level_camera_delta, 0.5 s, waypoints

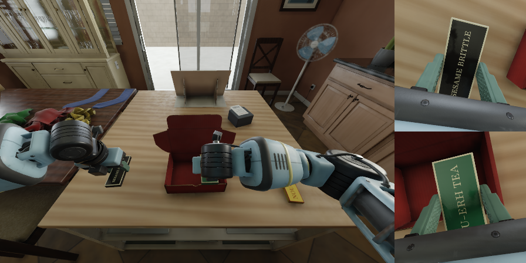R 42 427 276, 0 87 49, 100 -1 2, 58. L -285 416 261, -1 97 25, 100 -1 7, 49. Base. Head 0 42. Camera 558, 0 67 74, 100 0 0

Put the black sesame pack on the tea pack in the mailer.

R451570537500500500499 L526490490500505500497 E499500
